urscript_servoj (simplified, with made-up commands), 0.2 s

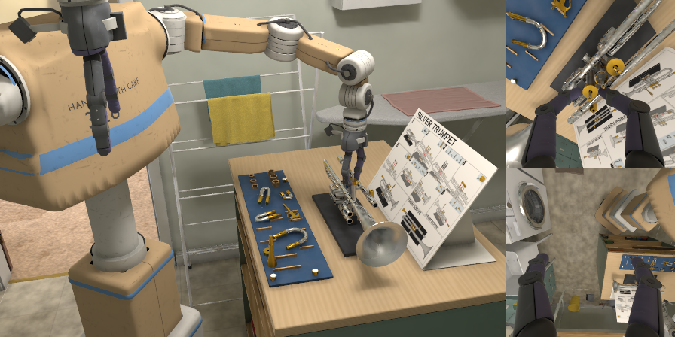R joints 163 27 -124 106 -84 60 28, 297 -259 569, 0 0 -100, -57 82 0, 126, tips 0 -74 146, 0 74 147. L joints 79 42 -99 53 -72 3 0, 446 451 156, 0 0 -100, 21 98 0, 24, tips 0 20 145, 0 -20 146. Torso joints 718. Base. Camera 728 -716 784, -40 80 -44, 91 42 -6
right: servoj([2.8367, 0.4702, -2.1621, 1.8491, -1.4605, 1.0544, 0.4850])
right: rq_move(0)
right: set_thumb([0.000, -0.074, 0.146])
right: set_index([0.000, 0.074, 0.147])
left: servoj([1.3812, 0.7364, -1.7282, 0.9269, -1.2526, 0.0550, 0.0000])
left: rq_move(207)
left: set_thumb([0.000, 0.020, 0.145])
left: set_index([0.000, -0.020, 0.146])
set_torso([0.718])
set_base([0.000, 0.000, 0.0000])

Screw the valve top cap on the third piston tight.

left: servoj([1.3778, 0.7350, -1.7190, 0.9198, -1.2580, 0.0519, 0.0365])
left: rq_move(231)
left: set_thumb([0.000, 0.014, 0.144])
left: set_index([0.000, -0.011, 0.144])
set_base([0.000, 0.000, -0.0001])
